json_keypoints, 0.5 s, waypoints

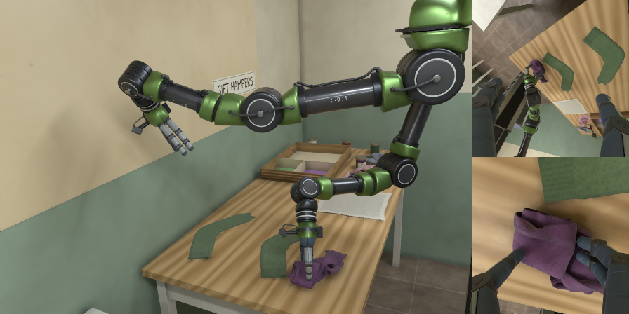R 381 208 819, -1 3 -100, 37 -93 -3, 75, tips 0 -47 146, 12 45 147, -12 45 147. L 717 334 1216, -42 -22 -88, 76 -61 -21, 126, tips 0 75 145, 12 -74 146, -12 -74 146. Base. Camera 38 1169 1500, 49 -82 -29, -87 -48 -8
{"right": {"points": [382.5, 204.6, 938.9, 363.6, 252.0, 820.4, 398.9, 163.9, 817.5], "thumb": [0.0, -46.8, 146.0], "index": [11.5, 45.4, 146.7], "middle": [-11.5, 44.9, 147.0]}, "left": {"points": [767.7, 360.9, 1322.0, 772.9, 289.4, 1201.2, 661.6, 379.0, 1231.7], "thumb": [0.0, 75.4, 145.1], "index": [11.5, -74.4, 146.4], "middle": [-11.5, -73.7, 146.3]}, "base": [0.0, 0.0, 0.000]}

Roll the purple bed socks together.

{"right": {"points": [381.3, 206.6, 946.8, 365.4, 246.5, 825.0, 400.8, 157.8, 828.8], "thumb": [0.0, -47.1, 145.9], "index": [11.5, 45.9, 146.7], "middle": [-11.5, 45.3, 147.0]}, "left": {"points": [767.6, 360.9, 1321.9, 773.0, 289.4, 1201.1, 661.6, 379.0, 1231.5], "thumb": [0.0, 75.0, 145.1], "index": [11.5, -74.3, 146.5]}, "base": [0.0, -0.1, 0.000]}
